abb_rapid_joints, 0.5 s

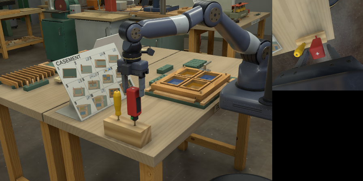R joints -66 62 28 0 90 -24, 322 590 214, 0 1 -100, -100 0 0, 64. Torso joints 571. Base. Camera -336 1410 642, 57 -73 -38, -80 -60 -4
MoveAbsJ [-65.9,61.6,27.8,0.3,90.2,-23.9], vmax, fine, tool0;
g_MoveTo 64.3;
Set_torso [570.6];
Set_base [0.0,0.0,0.0];

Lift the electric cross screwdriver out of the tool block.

MoveAbsJ [-65.9,62.6,31.8,0.3,85.1,-23.9], vmax, fine, tool0;
Set_base [0.0,-0.1,0.0];
